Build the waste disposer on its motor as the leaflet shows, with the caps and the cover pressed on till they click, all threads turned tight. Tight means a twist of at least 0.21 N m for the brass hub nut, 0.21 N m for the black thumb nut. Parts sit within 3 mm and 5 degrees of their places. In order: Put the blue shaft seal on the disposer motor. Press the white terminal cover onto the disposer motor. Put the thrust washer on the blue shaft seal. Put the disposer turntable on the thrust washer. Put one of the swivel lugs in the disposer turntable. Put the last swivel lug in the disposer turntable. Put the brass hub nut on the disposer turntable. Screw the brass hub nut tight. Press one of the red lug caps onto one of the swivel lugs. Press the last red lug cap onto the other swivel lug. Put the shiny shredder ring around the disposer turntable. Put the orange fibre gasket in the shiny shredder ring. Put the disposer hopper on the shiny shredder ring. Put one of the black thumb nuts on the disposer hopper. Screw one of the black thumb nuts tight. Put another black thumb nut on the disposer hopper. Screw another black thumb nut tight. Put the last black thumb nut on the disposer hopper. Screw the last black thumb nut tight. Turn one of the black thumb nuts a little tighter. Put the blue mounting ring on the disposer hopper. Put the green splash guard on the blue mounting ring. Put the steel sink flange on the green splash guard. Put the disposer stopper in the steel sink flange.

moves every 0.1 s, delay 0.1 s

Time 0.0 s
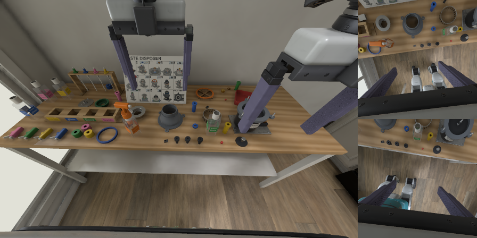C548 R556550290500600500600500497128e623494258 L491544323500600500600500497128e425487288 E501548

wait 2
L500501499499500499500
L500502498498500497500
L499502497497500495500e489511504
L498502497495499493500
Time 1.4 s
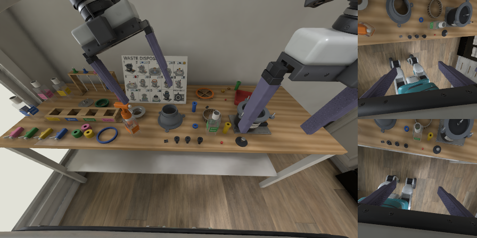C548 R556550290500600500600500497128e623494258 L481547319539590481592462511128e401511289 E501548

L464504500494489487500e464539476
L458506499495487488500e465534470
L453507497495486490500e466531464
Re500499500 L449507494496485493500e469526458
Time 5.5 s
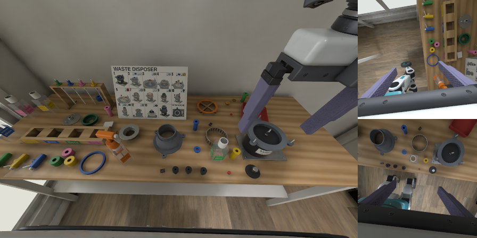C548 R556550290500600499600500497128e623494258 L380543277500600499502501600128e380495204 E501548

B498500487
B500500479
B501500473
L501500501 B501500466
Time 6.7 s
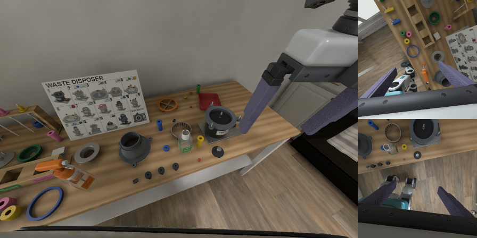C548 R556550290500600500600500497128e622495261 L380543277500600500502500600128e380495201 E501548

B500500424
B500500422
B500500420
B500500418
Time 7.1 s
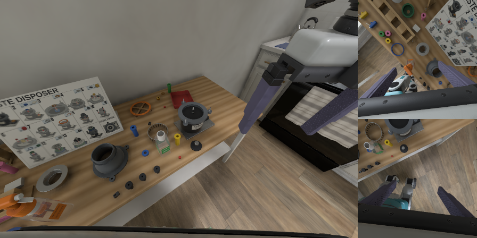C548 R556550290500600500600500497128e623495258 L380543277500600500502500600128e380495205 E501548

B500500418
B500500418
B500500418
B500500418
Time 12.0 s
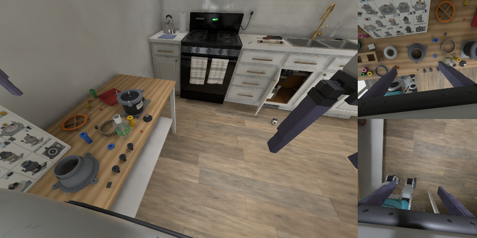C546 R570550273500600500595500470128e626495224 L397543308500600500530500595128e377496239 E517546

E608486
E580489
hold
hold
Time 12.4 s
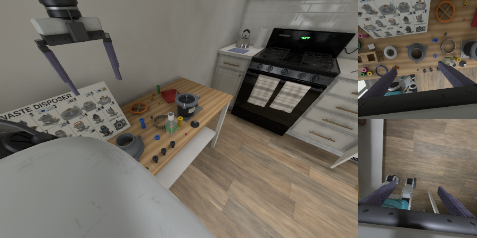C543 R582552240500600500573500432128e611496172 L441544346500600500568500574128e393497291 E543542

hold
hold
hold
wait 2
L505507502500497500460
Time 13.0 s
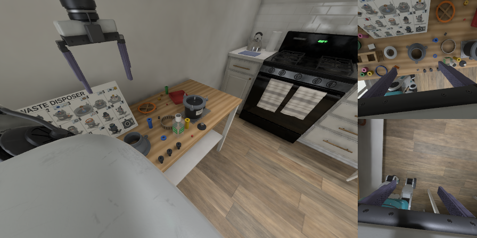C542 R583552237500600500571500429128e609496167 L445545348500600500571500571128e395497296 E545542

L511516505500493500460
L519527508500489500460
L525536511500485500460
L528540512500483500460
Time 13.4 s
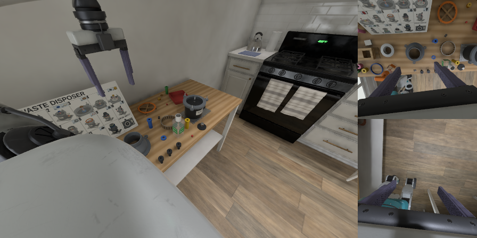C542 R583552237500600500571500429128e609496167 L450551350500600500563500577092e397497299 E545542

L529540512500483499500
L529540512501483499500
L529541512501483500500
L529541512501483499500
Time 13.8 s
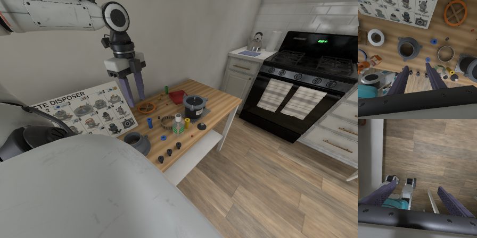C542 R583552237500600500571500429128e609496167 L463569355499600500541501591052e403498310 E545542

L529541513501482499500
L528540513501483499500
L527538512501484499500e528502524
L522529510501487499500
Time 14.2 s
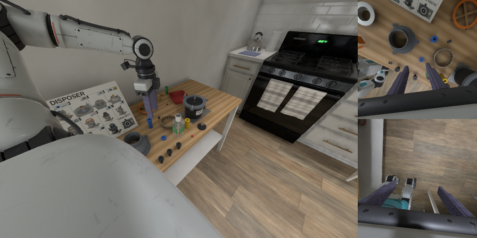C542 R583552237500600500571500429128e609496167 L475588361499600500516500599052e414501323 E545542

L515519506500492499500
L508509504501496499500
hold
hold
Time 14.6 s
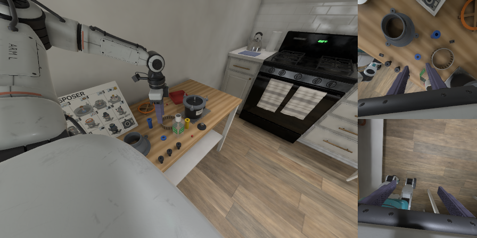C542 R583552237500600500571500429128e608496167 L482597363499600500502500600052e422501329 E545542

hold
L499506500
L498515500
L498527500499500500500
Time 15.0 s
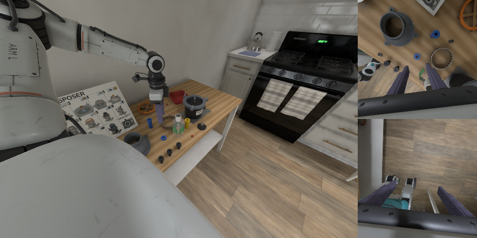C542 R583552237500600500571500429128e609496167 L482598364500600501502499600052e422501329 E545542

L499537501
L500541501
L500539500
L500530500
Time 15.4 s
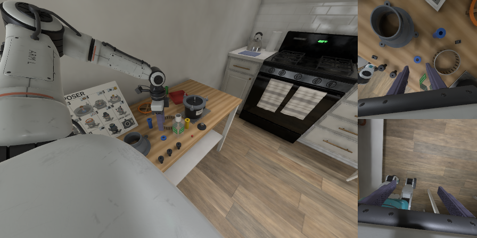C542 R583552237500600500571500429128e609496167 L481611364499600499502501600052e426506334 E545542

L500519500
L500508500
L500502500
L500500500
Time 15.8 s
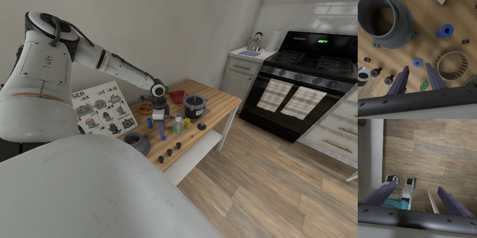C542 R583552237500600500571500429128e609496167 L481623364499600500502500600052e429509336 E545542

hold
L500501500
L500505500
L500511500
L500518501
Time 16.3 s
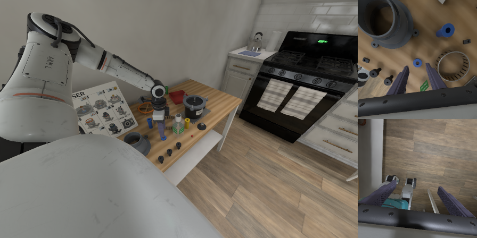C542 R583552237500600500571500429128e609496167 L481624364500600500501500600052e429510337 E545542

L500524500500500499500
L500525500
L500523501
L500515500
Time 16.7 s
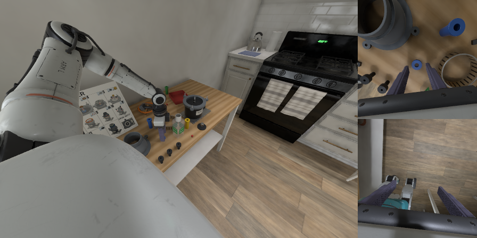C542 R583552237500600500571500429128e609496167 L481634364500600500501500600052e433514339 E545542

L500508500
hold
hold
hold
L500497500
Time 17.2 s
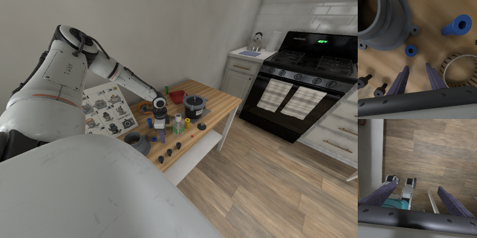C542 R583552237500600500571500429128e609496167 L481637364500600500501500600052e435516341 E545542

L500492500
L500484499
L500477499
L500474500
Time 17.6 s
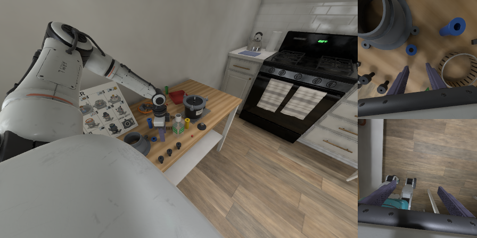C542 R583552237500600500571500429128e609496167 L481632364500600500501500600052e433514339 E545542

L500476500
L499482500
L499488500
L500495500
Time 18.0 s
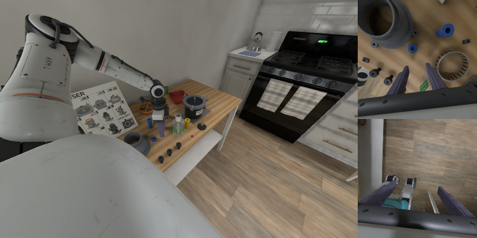C542 R583552237500600500571500429128e609496167 L481623364501600500502500600052e428510336 E545542

L500499500
hold
hold
Le504496500
Le512487500
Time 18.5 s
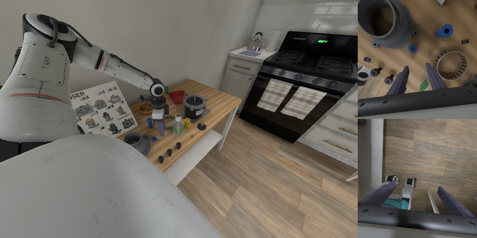C542 R583552237500600500571500429128e609496167 L481622364500600500501500600052e428510336 E545542

Le520479499
Le524477499
Le526479498
Le526481498
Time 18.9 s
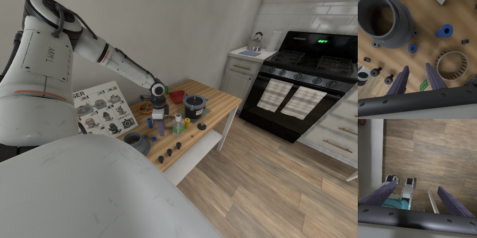C542 R583552237500600500571500429128e608496167 L481622364500600500501500600052e435502336 E545542

Le524484497
hold
hold
hold
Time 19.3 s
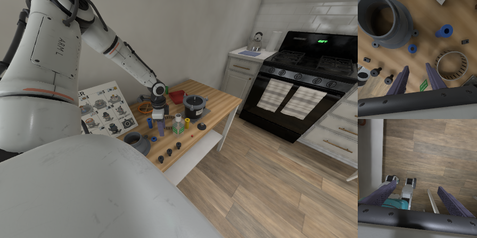C542 R583552237500600500571500429128e608496167 L481622364500600500501500600052e444496335 E545542

L499493500
L497486499501498500500
L490482498500494500500
L482481497500491501500
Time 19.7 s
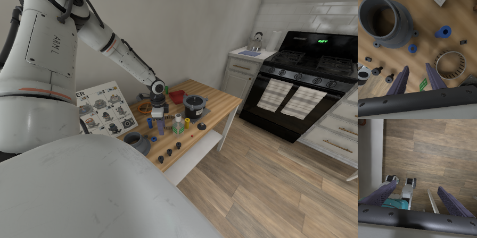C542 R583552237500600500571500429128e608496167 L481619364501600500500500600052e443494333 E545542

L476486496500487501500
L473493495500486500500
L478506496500489500500
L486519498500493501500
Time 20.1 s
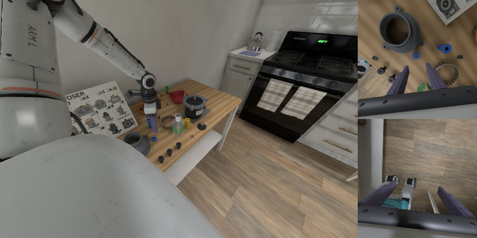C542 R583552237500600500571500429128e608496167 L471613362500600501482499598052e436489327 E545542

L493523499499496501500e509509511
L498519500
L500510500
hold
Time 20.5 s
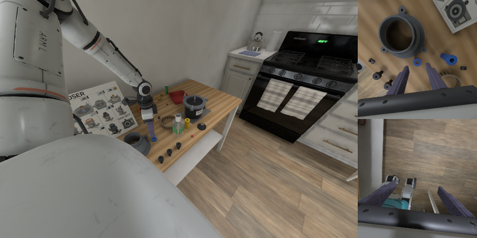C542 R583552237500600500571500429128e608496167 L467621362500600500475500597052e438492331 E545542

hold
L501505500
L501512500
L500519500
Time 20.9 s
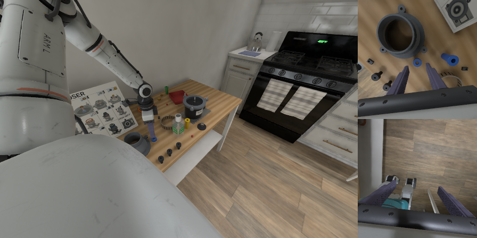C542 R583552237500600500571500429128e609497167 L467623362500600500475500597052e438493332 E545542

L501524501
L501525501
L501522500
L500515500
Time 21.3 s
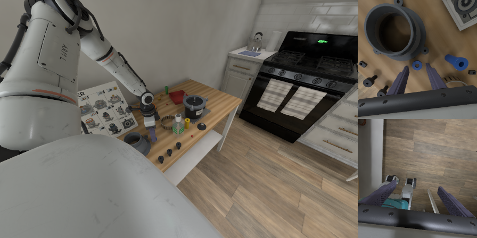C542 R583552237500600500571500429128e609497167 L468633362499600500475500597052e442500336 E545542

L500508500
hold
hold
L500500500
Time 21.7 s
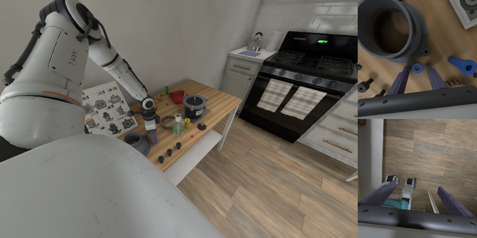C542 R583552237500600500571500429128e609496167 L468637362500600500475500597052e444503338 E545542

hold
L500500500500500500460
L500500500500500500460
L500500500500500500460
hold
L500500500500500500460
L500500500500500500490
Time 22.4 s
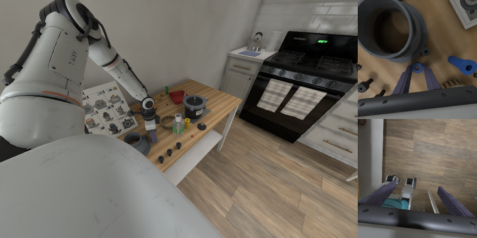C542 R583552237500600500571500429128e609496167 L468637362500600500475500597033e444503338 E545542

L500499500500500500490
L500495500500500500490
L500488500
L500475499
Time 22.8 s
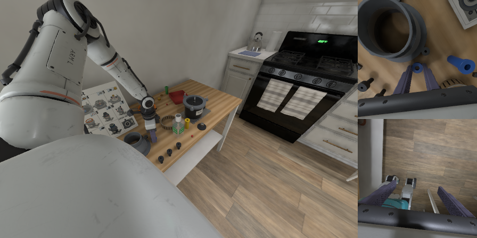C542 R583552237500600500571500429128e609496167 L468636362500600500475500597032e443502338 E545542

L500463500500501500500
L502456501500502500500e486474479
L504456502500504500500e488476479
L508461505500510501500
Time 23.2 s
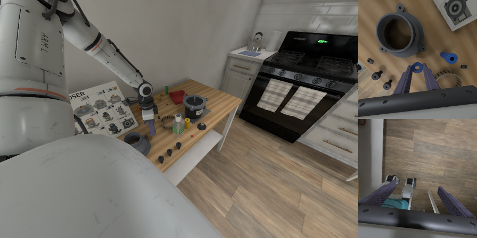C542 R583552237500600500571500429128e609496167 L468619362501600501478499597032e438492331 E545542

L513468509500514501500
L516472512499516501500
L517474512499518500500
L518474511500518500500
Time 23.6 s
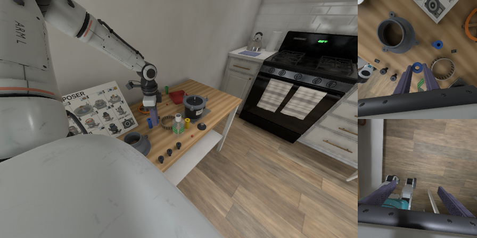C542 R583552237500600500571500429128e608496167 L474604366499600500500500600032e434488326 E545542

L518474511500518500500
L518474512500518500500
L517475512500518500500
L517475512500518500500e500506505
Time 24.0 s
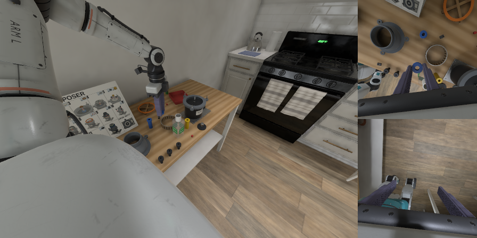C542 R583552237500600500571500429128e608496167 L482592371500600500527500596032e434488326 E545542

L516475511500516500500e502506505
L512481508500512500500
L509487505500509500500
L505494503
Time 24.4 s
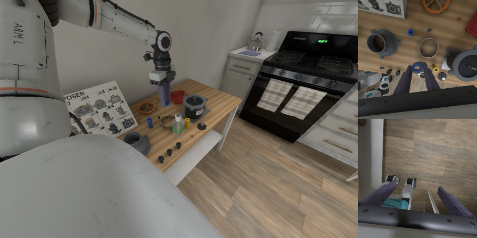C542 R583552237500600500571500429128e608496167 L488583375500600500548500588032e435490328 E545542

hold
hold
L500500500501500500500
hold
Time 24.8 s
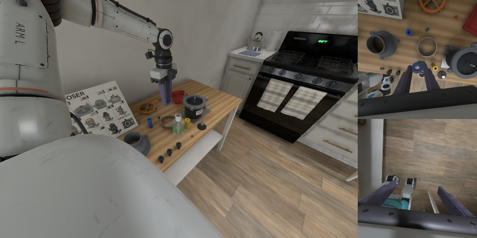C542 R583552237500600500571500429128e608496167 L489582376500600500550500587032e437490328 E545542

hold
B502500501
B510500505
B524500512
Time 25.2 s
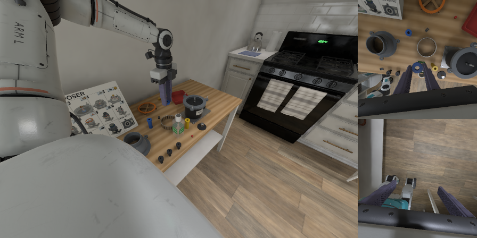C542 R583552237500600500571500429128e609496167 L489582376500600501550499587032e437489328 E545542

B539501520
L502502502499500500500 B548501525
L500502501 B550501525
B544501522
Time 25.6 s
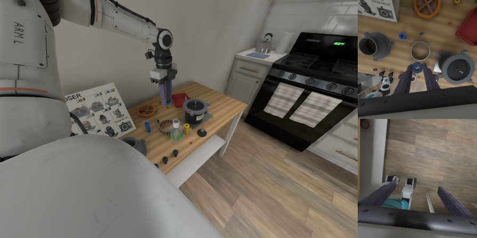C542 R583552237500600500571500429128e606496164 L489582376500600501550500587032e435489326 E545542

B532501517
L500499499 B516500509
B509500498
B517500488
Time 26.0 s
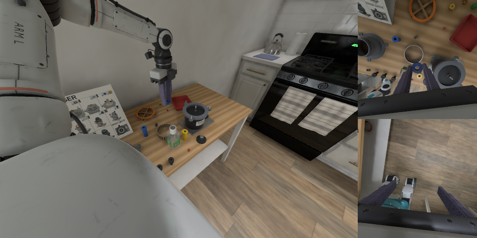C543 R583552236500600499571500429128e608496167 L489582375500600500550500587032e436489327 E545542

B533499479
B546499473
B551499471
B548499472
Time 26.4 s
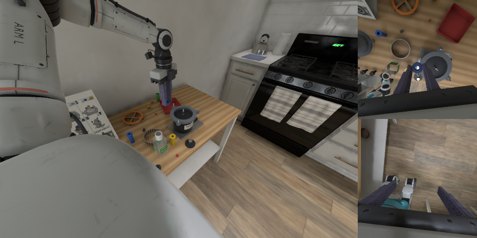C542 R583552236500600500571500429128e607496166 L489582375500600500550500587032e433489325 E545542

B537499478
B522499487
L498499499
hold
